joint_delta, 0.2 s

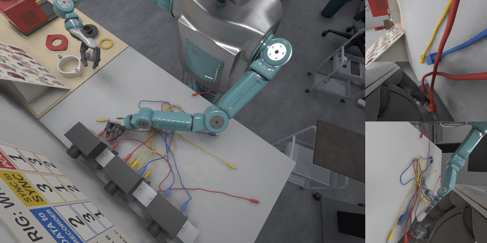R joints 110 88 -99 101 140 -61 -129, 497 -368 178, 65 24 -72, -35 94 0, 12, tips 16 28 124, 15 66 125, 7 43 74. L joints 68 -2 -69 62 28 -30 -44, 672 -127 36, 83 -4 -56, 6 100 2, 0, tips 16 -36 124, 16 -57 126, 6 -45 63. Torso joints 195. Base. Camera 658 250 809, -31 -20 -93, -62 78 4

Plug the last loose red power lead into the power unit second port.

R499498500498501500499499t500500500i500499500m500500500 L519492484475518498492500t504468484i507532483m500500500 B500500500
